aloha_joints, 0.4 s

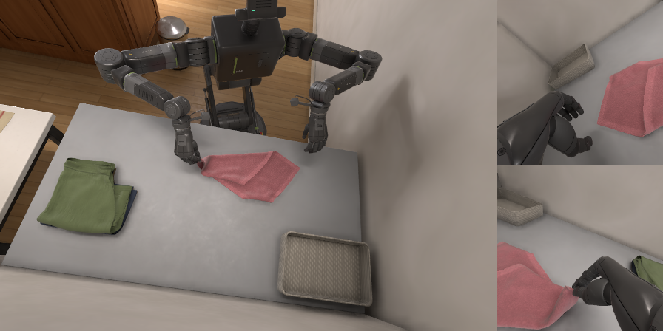R joints 135 80 -120 128 -113 62 -97, 474 -306 123, 13 32 -94, 92 -38 0, 0, tips 17 44 125, 22 52 126, 8 50 126, -12 47 122, -27 49 110. L joints 115 46 -89 114 73 -79 63, 518 142 173, 1 0 -100, -99 13 -1, 45, tips 15 -17 124, 21 -77 125, 4 -77 125, -12 -77 122, -27 -80 109. Torso joints 186. Base. Camera 873 -311 1039, -33 20 -92, 25 96 12
[2.014, 0.800, -1.553, 1.984, 1.268, -1.378, 1.097, 0.47, 0.015, -0.017, 0.124, 0.021, -0.077, 0.125, 0.004, -0.077, 0.125, -0.012, -0.077, 0.122, -0.027, -0.080, 0.109, 2.359, 1.399, -2.093, 2.227, -1.977, 1.088, -1.695, 0.00, 0.017, 0.044, 0.125, 0.022, 0.052, 0.126, 0.008, 0.050, 0.126, -0.012, 0.047, 0.122, -0.027, 0.049, 0.110, 0.186, 0.000, 0.000, 0.000]

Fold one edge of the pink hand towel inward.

[2.012, 0.804, -1.553, 1.986, 1.266, -1.376, 1.095, 0.47, 0.015, -0.017, 0.124, 0.021, -0.077, 0.125, 0.004, -0.077, 0.125, -0.012, -0.077, 0.122, -0.027, -0.080, 0.109, 2.359, 1.393, -2.091, 2.226, -1.976, 1.089, -1.690, 0.00, 0.020, 0.084, 0.101, 0.018, 0.027, 0.114, 0.005, 0.039, 0.119, -0.012, 0.047, 0.122, -0.027, 0.049, 0.110, 0.186, 0.000, 0.000, 0.000]
